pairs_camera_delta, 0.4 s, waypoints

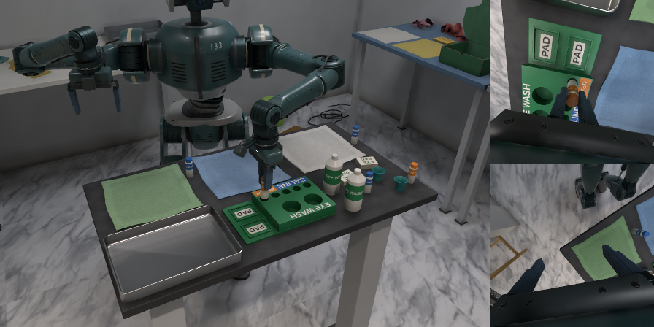R -440 -164 1286, 2 84 54, 100 -6 6, 110. L 55 52 1189, 2 85 53, -42 -48 77, 21. Base. Camera 1575, -1 -84 -54

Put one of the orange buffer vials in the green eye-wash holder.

R: position x=-1 y=+0 z=+0 rotation rx=-0.3 ry=-0.2 rz=+0.4 | L: position x=+0 y=+8 z=+5 grip=-6 | base forward=+0 left=+0 turn_left=+0.0
